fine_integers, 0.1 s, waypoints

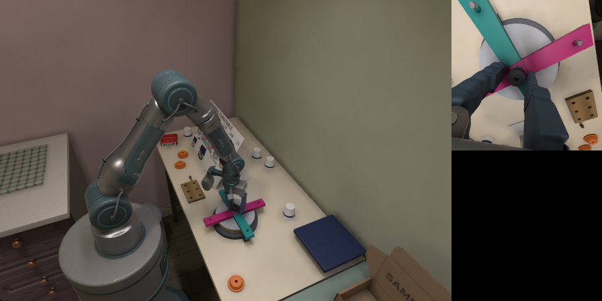R 454 147 84, 0 0 -100, -87 50 0, 40. Base. Camera 296 -671 1022, 13 78 -61, 99 -16 0
45430,14695,8419,-15657,27178,-5,4050,0,0,0

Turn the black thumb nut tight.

45261,13498,8399,-23858,20376,36,4050,-6,-20,0
